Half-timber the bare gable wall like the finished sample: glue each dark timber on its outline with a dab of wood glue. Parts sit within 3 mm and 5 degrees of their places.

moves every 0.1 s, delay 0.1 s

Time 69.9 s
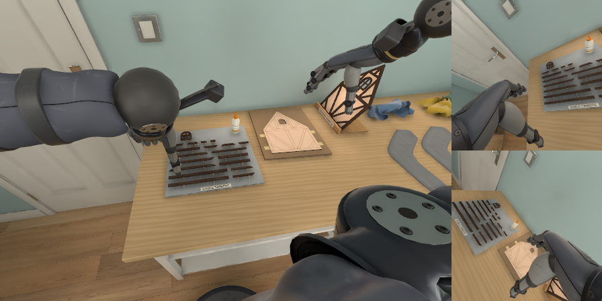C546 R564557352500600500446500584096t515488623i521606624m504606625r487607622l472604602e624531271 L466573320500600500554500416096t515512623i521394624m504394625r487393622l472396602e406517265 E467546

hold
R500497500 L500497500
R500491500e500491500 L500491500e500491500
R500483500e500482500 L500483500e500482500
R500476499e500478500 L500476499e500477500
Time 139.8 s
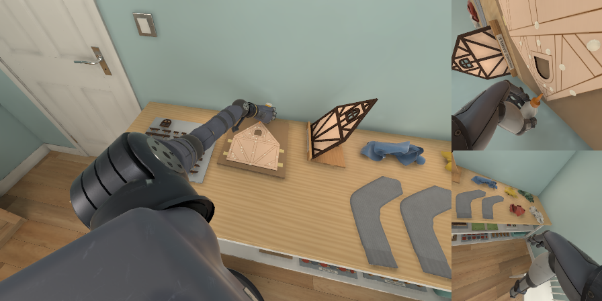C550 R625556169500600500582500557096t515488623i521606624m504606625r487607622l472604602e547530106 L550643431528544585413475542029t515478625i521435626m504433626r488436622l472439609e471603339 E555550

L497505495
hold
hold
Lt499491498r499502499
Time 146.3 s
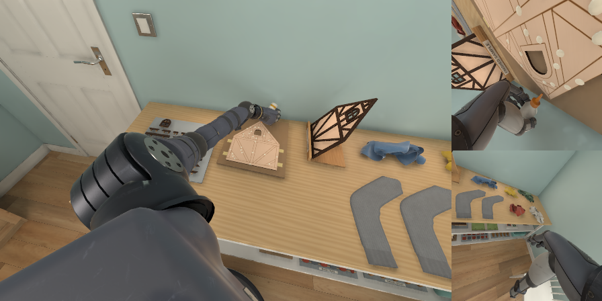C550 R625556169500600500582500557096t515488623i521606624m504606625r487607622l472604602e547530106 L555643433531533589420459543029t515478624i521435626m504433626r487436621l472439609e474601340 E555550

L497503498
L494506495499499499500
L495504496t501491498r501501500
hold
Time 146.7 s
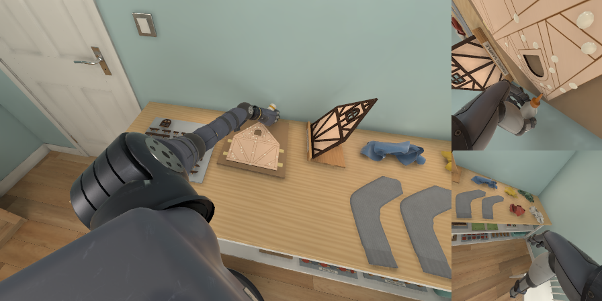C550 R625556169500600500582500557096t515488623i521606624m504606625r487607622l472604602e547530106 L553644431531533589419460543029t515478624i521435626m504433626r487436621l472439609e471602339 E555550

hold
hold
L504495501
L507490501
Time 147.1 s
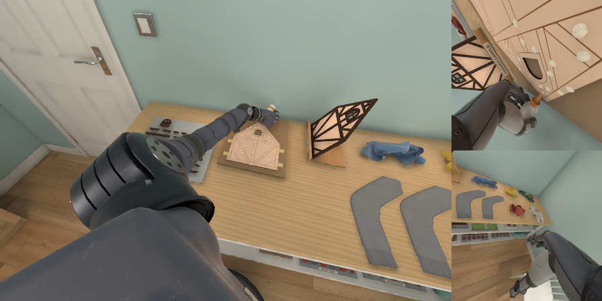C550 R625556169500600500582500557096t515488623i521606624m504606625r487607622l472604602e547530106 L553644432531533589419460543029t515478624i521435626m504433626r488436622l472439609e472602339 E555550

L509493493
L508501485
L502507486
L496507491
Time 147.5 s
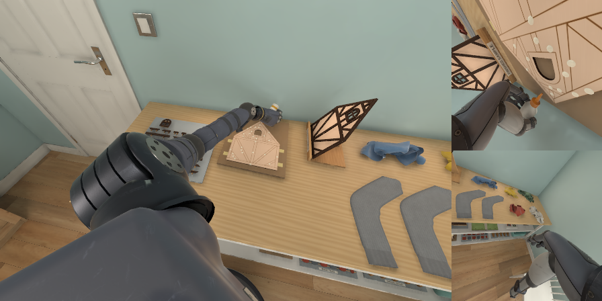C550 R625556169500600500582500557096t515488623i521606624m504606625r487607622l472604602e547530106 L556643428531533589419460543029t515478624i521435626m504433626r488436622l472439609e471603338 E555550

L496505496
hold
L500500500
L501499500
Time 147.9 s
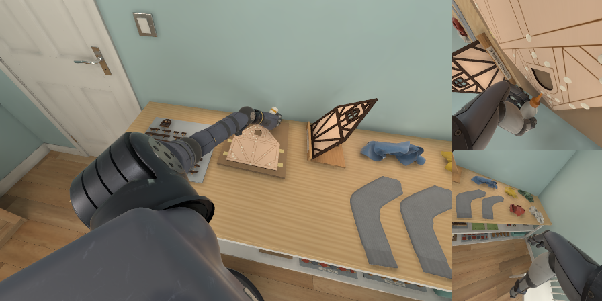C550 R625556169500600500582500557096t515488623i521606624m504606625r487607622l472604602e547530106 L555645426531533589419460543029t515478624i521435626m504433626r488436622l472439609e469604337 E555550

L504494501
L509489500
L516493493
L520501485
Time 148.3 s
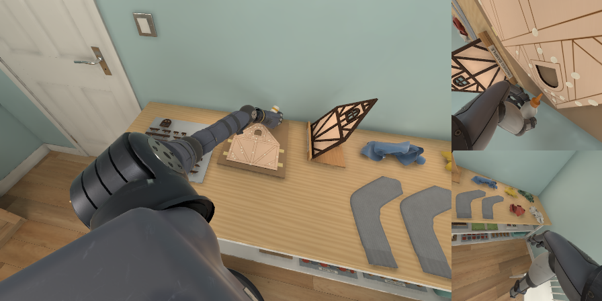C550 R625556169500600500582500557096t515488623i521606624m504606625r487607622l472604602e547530106 L558642426531533589419460543029t515478624i521435626m504433626r488436622l472439609e472604338 E555550

L511507485
L499507490e497508492
L495504496
hold
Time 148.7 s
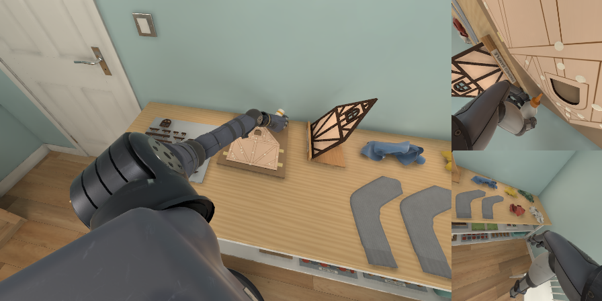C550 R625556169500600500582500557096t515488623i521606624m504606625r487607622l472604602e547530106 L561644421531533589419460543029t515478624i521435626m504433626r488436622l472439609e472606335 E555550

hold
L500499500
L500494500
L497489499
